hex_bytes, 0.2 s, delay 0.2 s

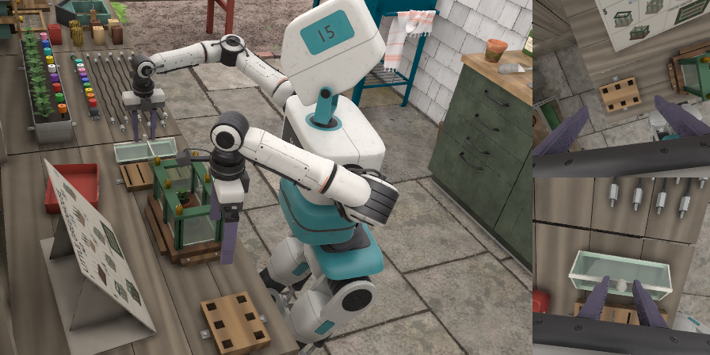R -302 1008 1591, 0 100 0, 92 0 39, 45. L -8 782 873, 0 100 0, -24 0 97, 128. Base. Camera 1079, 7 58 81, 99 -11 0

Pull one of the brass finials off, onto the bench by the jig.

7EE7FC6228097A4801A65800800800800800800500800800800
